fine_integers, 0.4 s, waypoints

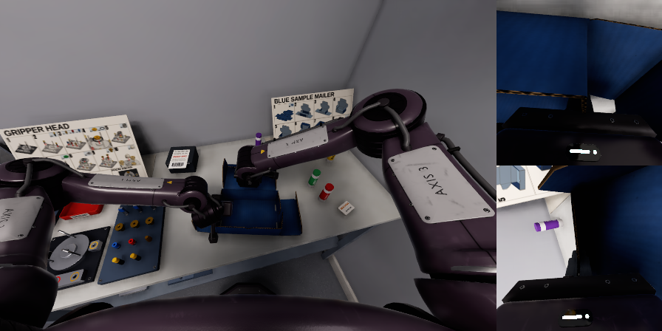R 598 -6 85, 76 -2 -65, -65 2 -76, 2. L 451 107 20, 56 -3 -83, 6 100 0, 2. Base. Head 0 49. Camera 133 1 624, 66 0 -75, 0 -100 0
59827,-569,8503,-16875,17329,-7964,218,45130,10709,1991,701,25438,-262,237,0,0,0,7,8517

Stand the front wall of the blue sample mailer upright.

60135,-566,14578,-19107,19605,-5204,0,45140,10790,1314,645,25341,-210,0,9,1,2,-7,8503
